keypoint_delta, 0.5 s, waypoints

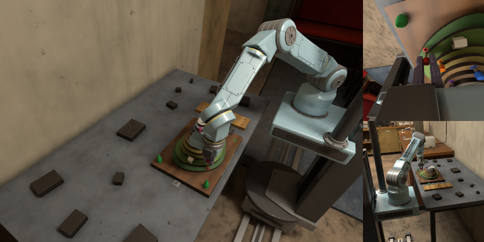R 126 573 480, 3 100 0, -85 2 53, 11. Base. Camera 1445, 3 64 77, 100 -5 0

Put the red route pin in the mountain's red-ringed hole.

R505511501485500503503499491
